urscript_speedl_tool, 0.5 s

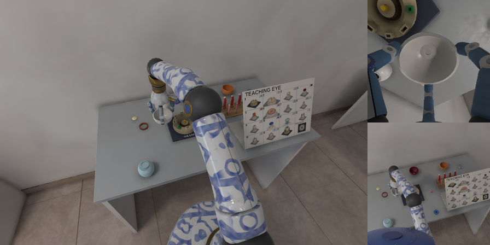R -106 587 603, 0 100 0, -82 0 -57, 92, tips 0 -56 147, 46 27 147, -46 26 146. Base. Head -4 47. Camera 744, 0 73 68, 100 0 0

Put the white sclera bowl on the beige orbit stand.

speedl(in_tool([0.026, -0.204, 0.061, 0.00, 0.00, 0.00]), a=5)
rq_move(116)
set_thumb([0.000, 0.000, 0.000])
set_index([0.000, 0.000, 0.000])
set_middle([0.000, 0.000, 0.000])
set_base([0.000, 0.000, 0.000])
set_head([0.00, 0.00])
